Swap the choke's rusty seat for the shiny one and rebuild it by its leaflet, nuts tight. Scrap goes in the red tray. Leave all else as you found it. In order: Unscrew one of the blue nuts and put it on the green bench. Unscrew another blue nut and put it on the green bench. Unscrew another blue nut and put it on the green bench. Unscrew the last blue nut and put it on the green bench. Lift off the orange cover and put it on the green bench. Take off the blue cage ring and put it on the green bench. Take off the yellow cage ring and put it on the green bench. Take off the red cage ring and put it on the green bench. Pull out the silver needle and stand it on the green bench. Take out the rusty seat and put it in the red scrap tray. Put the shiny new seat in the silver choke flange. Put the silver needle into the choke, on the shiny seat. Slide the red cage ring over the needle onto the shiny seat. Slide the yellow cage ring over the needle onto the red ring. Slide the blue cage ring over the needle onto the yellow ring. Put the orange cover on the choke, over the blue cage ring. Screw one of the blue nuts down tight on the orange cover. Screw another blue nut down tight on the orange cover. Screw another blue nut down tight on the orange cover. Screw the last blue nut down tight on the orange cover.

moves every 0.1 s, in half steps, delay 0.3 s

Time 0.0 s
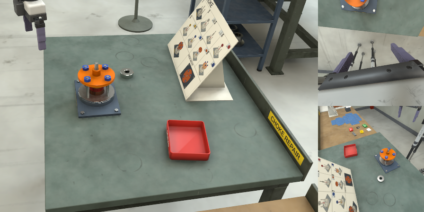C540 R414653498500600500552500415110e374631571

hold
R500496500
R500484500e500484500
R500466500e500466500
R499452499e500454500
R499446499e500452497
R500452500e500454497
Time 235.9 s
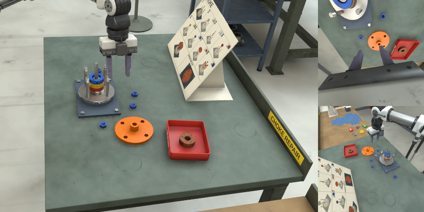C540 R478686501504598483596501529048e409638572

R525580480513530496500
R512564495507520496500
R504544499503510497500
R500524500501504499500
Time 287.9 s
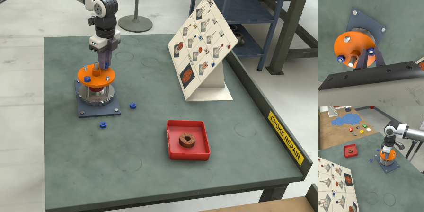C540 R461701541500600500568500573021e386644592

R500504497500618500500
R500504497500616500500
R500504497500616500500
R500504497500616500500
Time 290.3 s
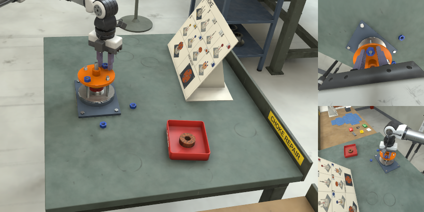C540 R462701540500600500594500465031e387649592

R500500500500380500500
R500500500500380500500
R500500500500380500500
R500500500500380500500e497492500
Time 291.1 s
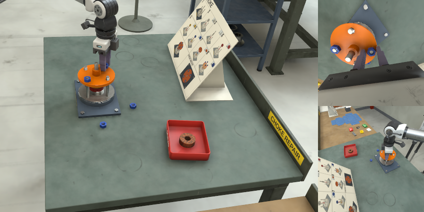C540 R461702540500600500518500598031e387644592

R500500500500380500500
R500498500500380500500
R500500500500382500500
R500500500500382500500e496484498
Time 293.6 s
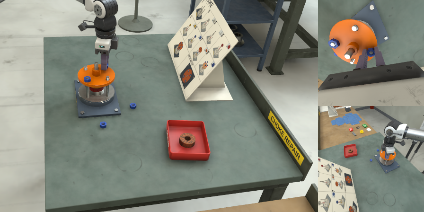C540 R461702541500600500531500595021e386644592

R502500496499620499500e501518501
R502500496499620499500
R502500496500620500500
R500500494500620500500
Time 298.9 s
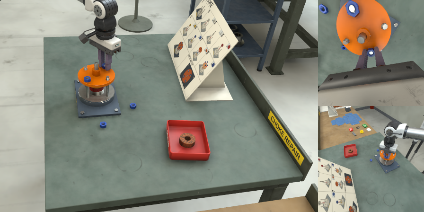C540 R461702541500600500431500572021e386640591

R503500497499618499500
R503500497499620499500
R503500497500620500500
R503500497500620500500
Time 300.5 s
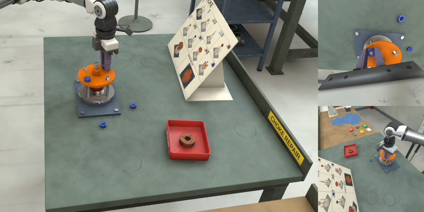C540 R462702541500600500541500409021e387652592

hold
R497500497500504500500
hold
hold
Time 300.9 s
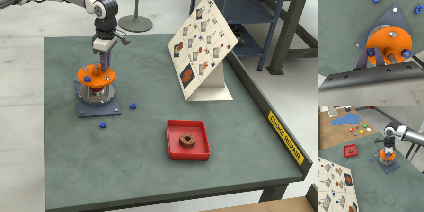C540 R462702541500600500467500406021e387653592

R501500501500492500500
R501500501500452500500
R500500500499408501500
R500500500499384501500e500500500
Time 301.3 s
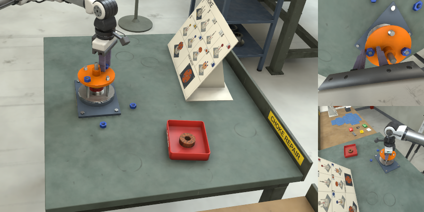C540 R461702540500600500467500406031e387653592

R500500500500380500500
R500500500500380500500
R500500500500380500500
R500500500500380500500
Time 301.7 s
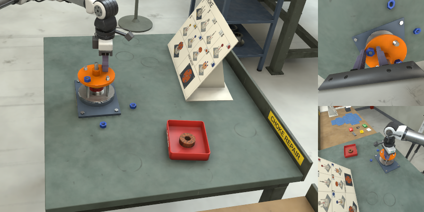C540 R462702540500600500522500402031e387652592

R500500500499382501500
R500500500499382501500
R499500501500380500500
R500500500500380500500e496492501
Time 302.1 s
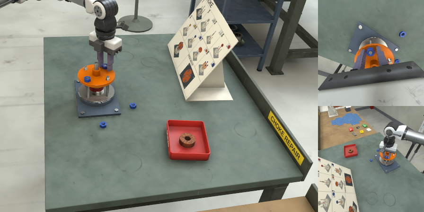C540 R462702540500600500589500454031e387650592

R500500500500380500500
R500500500500380500500
R500498500500382500500
R500500500500382500500e500494500
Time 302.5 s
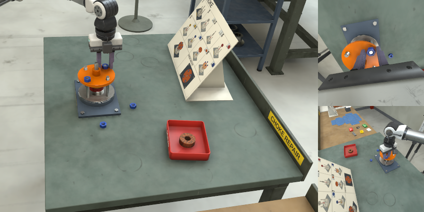C540 R462702541500600500588500548031e387647592

R500500500500380500500
R500500500500380500500
R500500500500380500500
R500500500500380500500
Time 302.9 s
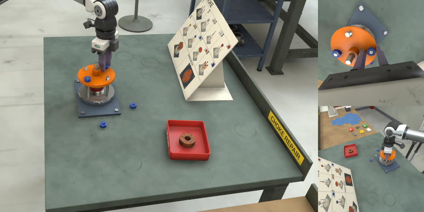C540 R462702541500600500530500595031e387645592

R500500500500380500500
R500500500500382500500
R500500500500382500500
R500500500500380500500
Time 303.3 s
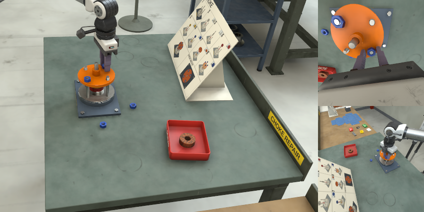C540 R462702541500600500446500584031e386642591

R500500500500388500469
R499500499500430500500
R500500500500474500500
hold
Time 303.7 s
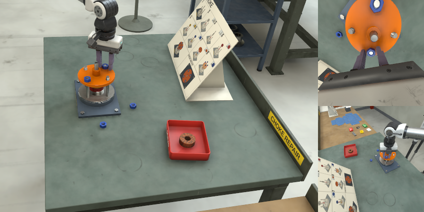C540 R462702541500600500400500502031e386636590

hold
hold
hold
hold
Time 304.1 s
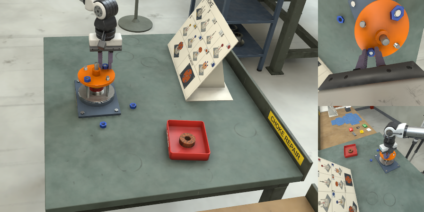C540 R462702541500600500402500482021e386636590

R500500500500548500500e503518503
R500500500500596500500
R500500500500618500500
R500500500500620500500
R500500500500620500500
R501500499500618500500
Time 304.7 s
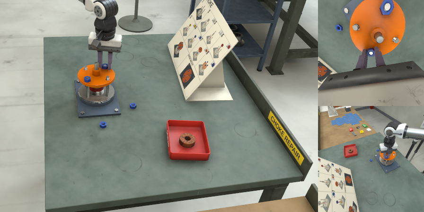C540 R461702541500600500401500515021e386638591

R501500499500618500500
R501500499500620500500
R501500499499620499500
R501500499499620499500e500520503
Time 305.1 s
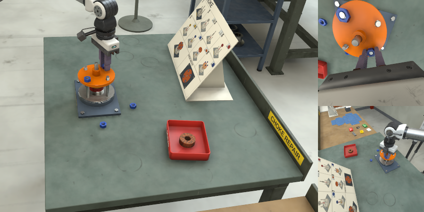C540 R461702541500600500457500590021e386643592

R503500497500620500500
R503500497500620500500
R502500496499620499500
R502500496499620499500
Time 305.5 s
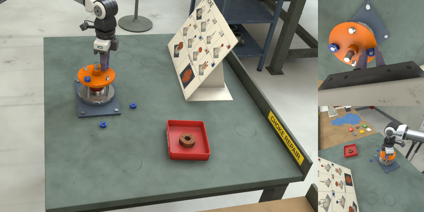C540 R461702541500600500532500595021e386645592

R502500496499620499500
R502500496499620499500
R500500494500620500500e503516500
R500500494500620500500
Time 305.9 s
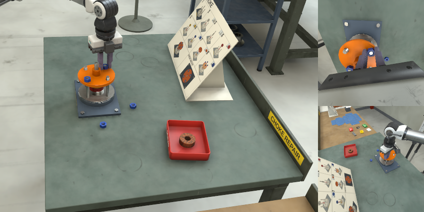C540 R461702541500600501593500537021e387648592

R499500496500620500500
R499500496500620500500
R499500496500620500500
R499500496500620500500
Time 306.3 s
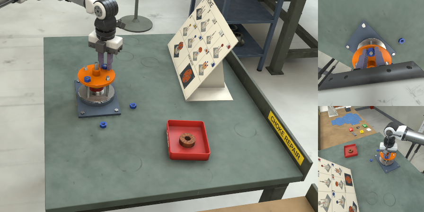C540 R462702541500600501582500443021e387651592

R499500496500620500500
R497500497500612500510e500512500
R497500497500572500500
hold
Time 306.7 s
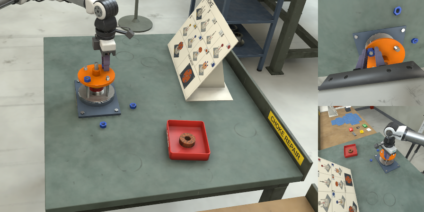C540 R462703541500600500509500400021e387652592

hold
hold
hold
hold
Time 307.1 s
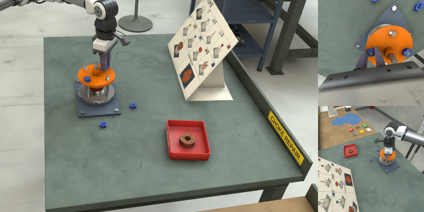C540 R462703541500600500467500406021e387653592

hold
R500500500500492500500
R500500500500452500500
R500500500499408501500
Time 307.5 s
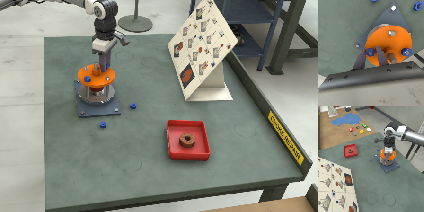C540 R461702540500600500467500406031e387653592

R500500500499386501500
R500500500500380500500e499496501
R500500500500380500500
R500500500500380500500
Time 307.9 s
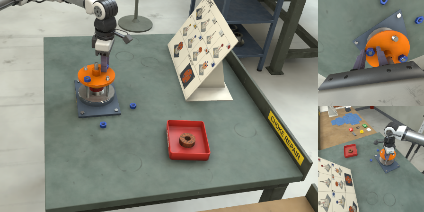C540 R461702540500600500500500400031e387652592

R500502500500380500500
R500500500500380500500
R500500500499382501500
R500500500500382500500
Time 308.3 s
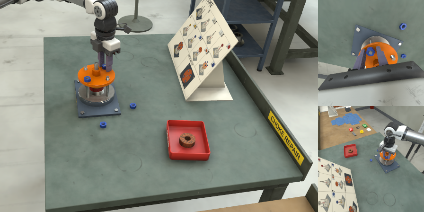C540 R461703541500600500577500436031e387651592

R500500500500380500500e500498500
R500500500500380500500
R500500500500380500500
R500500500500380500500
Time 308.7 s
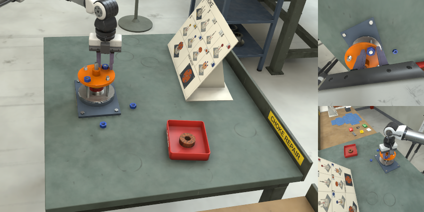C540 R462702540500600500598500517031e387648592

R500500500500380500500
R500500500500380500500
R500500500500382500500
R500500500500382500500
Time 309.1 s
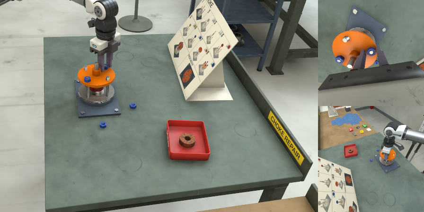C540 R462702540500600500550500587031e387647592

R499500501500380500500
R500500500500380500500
R500500500500380500500
R500500500500380500500e499490499
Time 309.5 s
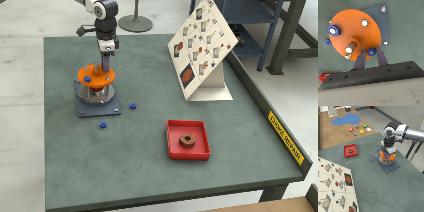C540 R462703540500600500456500590031e386642591

R500500500500380500500
R500500500500390500469
R500500500500430500500
R500500500500472500500
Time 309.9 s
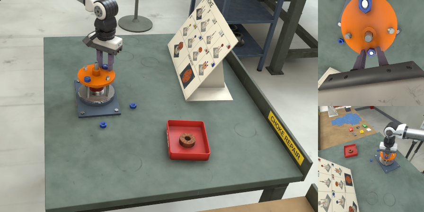C540 R461703540500600500403500523031e386639591

hold
hold
hold
hold
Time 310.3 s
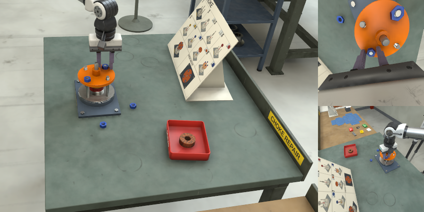C540 R462703541500600500402500481022e386637591

hold
R500500500500546500500
R500500500500590500500
R500500500500608500500
R500500500500610500500
